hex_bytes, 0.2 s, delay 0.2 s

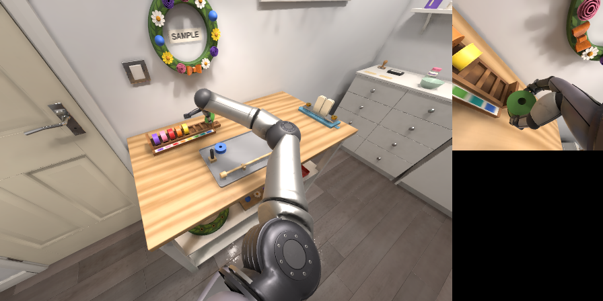R -83 404 625, 15 96 21, -22 -18 96, 50, tips 12 7 105, 20 70 105, 5 69 105, -9 36 47. Base. Head -50 45. Camera 517, 0 71 70, 100 0 0

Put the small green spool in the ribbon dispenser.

9378937C88286CF6B18FB800800800800800800800800800800800800800800800800800
